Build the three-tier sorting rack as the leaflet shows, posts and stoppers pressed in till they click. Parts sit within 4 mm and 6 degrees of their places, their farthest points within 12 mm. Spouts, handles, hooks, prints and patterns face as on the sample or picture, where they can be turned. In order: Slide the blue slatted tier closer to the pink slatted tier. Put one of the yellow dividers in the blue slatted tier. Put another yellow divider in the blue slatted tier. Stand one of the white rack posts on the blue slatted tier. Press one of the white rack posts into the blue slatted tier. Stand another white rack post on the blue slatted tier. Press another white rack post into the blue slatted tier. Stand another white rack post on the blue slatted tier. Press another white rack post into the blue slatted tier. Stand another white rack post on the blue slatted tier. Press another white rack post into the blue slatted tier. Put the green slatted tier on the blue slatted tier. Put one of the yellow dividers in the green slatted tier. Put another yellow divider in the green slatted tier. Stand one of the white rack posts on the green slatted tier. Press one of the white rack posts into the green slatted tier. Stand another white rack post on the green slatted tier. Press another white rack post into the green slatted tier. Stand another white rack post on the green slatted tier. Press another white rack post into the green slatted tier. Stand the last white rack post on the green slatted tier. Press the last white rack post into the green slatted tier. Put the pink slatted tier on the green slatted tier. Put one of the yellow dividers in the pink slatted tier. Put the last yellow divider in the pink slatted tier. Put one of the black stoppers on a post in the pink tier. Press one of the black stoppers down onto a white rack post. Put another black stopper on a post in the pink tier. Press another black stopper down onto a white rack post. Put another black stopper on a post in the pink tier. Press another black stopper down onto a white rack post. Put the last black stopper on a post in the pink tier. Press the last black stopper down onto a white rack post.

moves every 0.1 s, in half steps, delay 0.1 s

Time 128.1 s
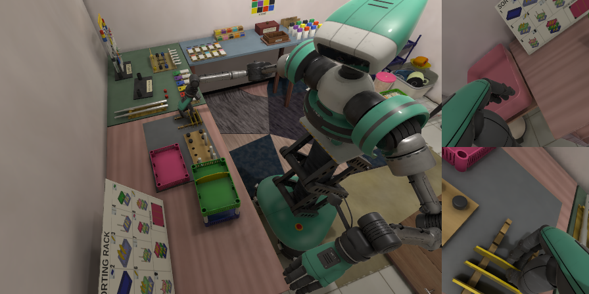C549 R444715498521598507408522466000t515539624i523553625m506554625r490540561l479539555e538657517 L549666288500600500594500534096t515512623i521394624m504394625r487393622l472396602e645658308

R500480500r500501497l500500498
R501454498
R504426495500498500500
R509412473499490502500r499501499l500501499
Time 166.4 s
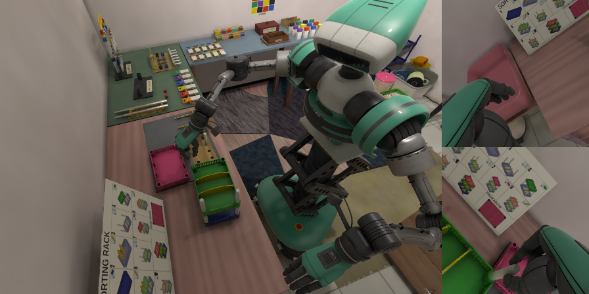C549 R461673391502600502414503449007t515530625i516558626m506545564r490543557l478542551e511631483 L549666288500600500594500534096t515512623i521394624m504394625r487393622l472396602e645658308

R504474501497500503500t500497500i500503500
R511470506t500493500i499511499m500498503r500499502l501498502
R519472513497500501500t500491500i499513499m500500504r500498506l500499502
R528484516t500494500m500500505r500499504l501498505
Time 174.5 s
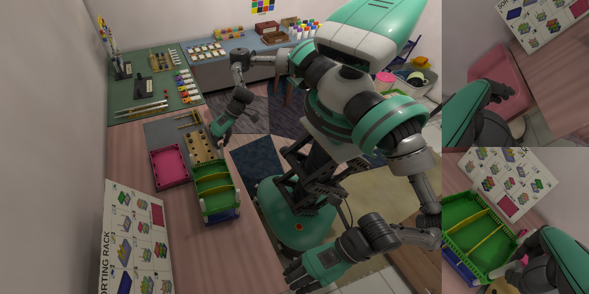C549 R493668399500600500414500449002t515537624i515562625m507545563r490542556l478542551e515630498 L549666288500600500594500534096t515512623i521394624m504394625r487393622l472396602e645658308

R511508504499500508500
R508508503500500506500
R501508503
R497506501
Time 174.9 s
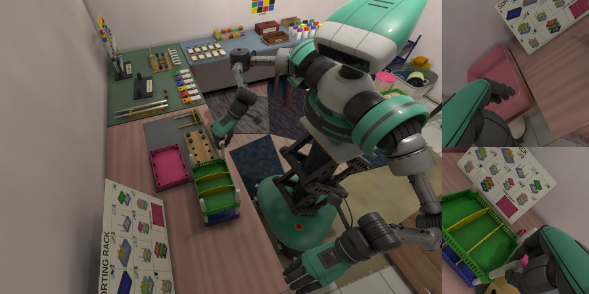C549 R494669400496600500414497449002t515537624i515562625m507545563r490542556l478542551e515631498 L549666288500600500594500534096t515512623i521394624m504394625r487393622l472396602e645658308

R497506501
R497506501
R497508501
R497510501
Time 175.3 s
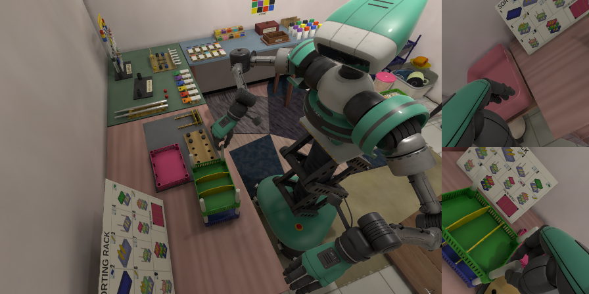C549 R494671400496600500414497449002t515537624i515562625m507545563r490542556l478542551e516631499 L549666288500600500594500534096t515512623i521394624m504394625r487393622l472396602e645658308

R499512502
hold
hold
R500500500
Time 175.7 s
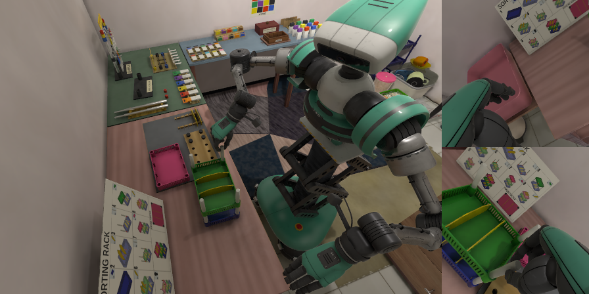C549 R493673400496600500414497449002t516537624i515562625m507545563r490542556l478542551e516632499 L549666288500600500594500534096t515512623i521394624m504394625r487393622l472396602e645658308

hold
Rt500506498i501493498
R500500500t500502499i500498499
Rt500499500i500501500
Rt500499500
R500494500t500498500i500502500
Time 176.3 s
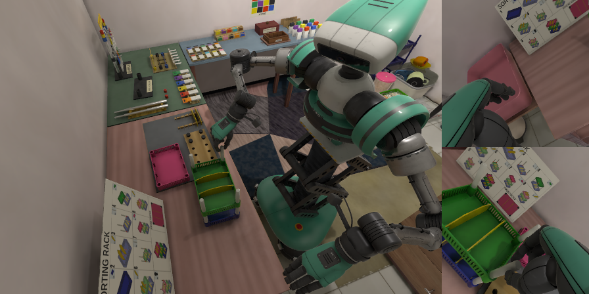C549 R493673400496600500414497449004t515535624i515564625m507545563r490542556l478542551e516632499 L549666288500600500594500534096t515512623i521394624m504394625r487393622l472396602e645658308

R500484500t500498500i500502500
R502474501499500497500t500493500i500506500m500500502r500499501l500499501
R508470503500500494500t500489500i500508500m500499506r500497503l500499504
R512470508t500490500i500506500r500499506l500499503
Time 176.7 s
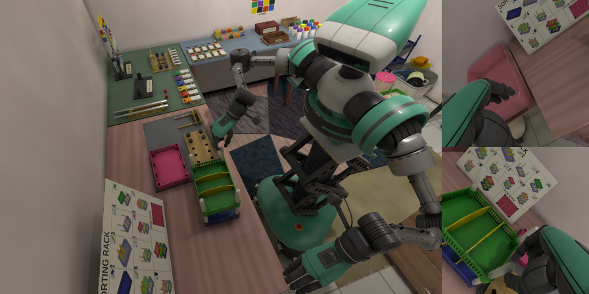C549 R494669400498600500414498449011t515530624i515568625m507544564r490542557l478541552e516631499 L549666288500600500594500534096t515512623i521394624m504394625r487393622l472396602e645658308

R521484511i500502500m499500506r500499505l501498503
R527498515m499500506l501498503
R521512511501500498500r500500502l501499503
R509516505r500500502
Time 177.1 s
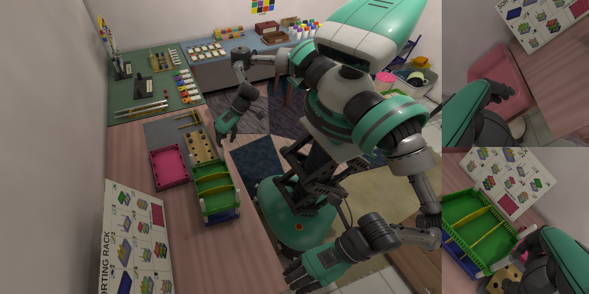C549 R498667403499600500414499449020t515522624i515572625m506543572r490540563l478539557e516630500 L549666288500600500594500534096t515512623i521394624m504394625r487393622l472396602e645658308

R501518503r500500502l501500502
R501520503m500500501r500500502
R503524503r500500502
R503530503i499502501l500501501
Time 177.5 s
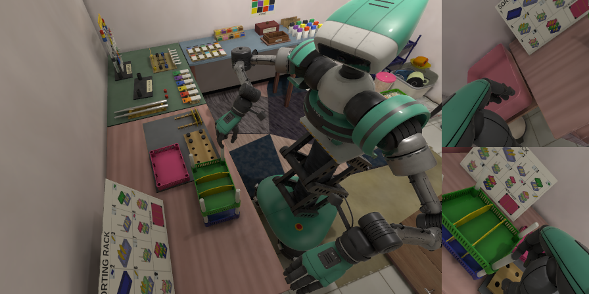C549 R499669403498600499414498449019t515522624i516569624m506543574r490540565l479538559e517631502 L550666288500600500594500534096t515512623i521394624m504394625r487393622l472396602e645658308

R501534504i499504502
R503536505e501504503
Ri500504502
hold
